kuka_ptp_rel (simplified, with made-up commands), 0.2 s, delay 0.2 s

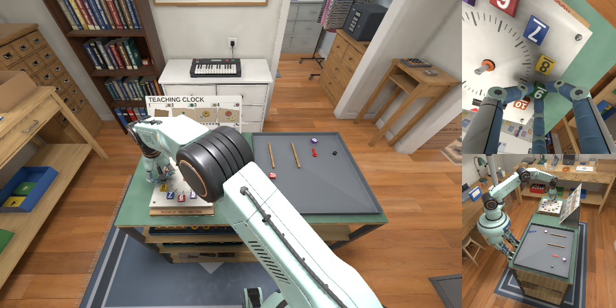R joints -46 56 58 -1 59 -44, 451 493 79, -1 8 -100, 1 100 8, 24, tips 0 -18 145, 18 10 146, -19 11 146. Torso joints 304. Base. Head 0 50. Camera 47 210 702, 64 0 -77, 0 -100 0

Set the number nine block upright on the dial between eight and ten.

PTP_REL {A1 -0.08, A2 0.00, A3 0.23, A4 -0.42, A5 -0.51, A6 -0.31}
GRIP(9.5)
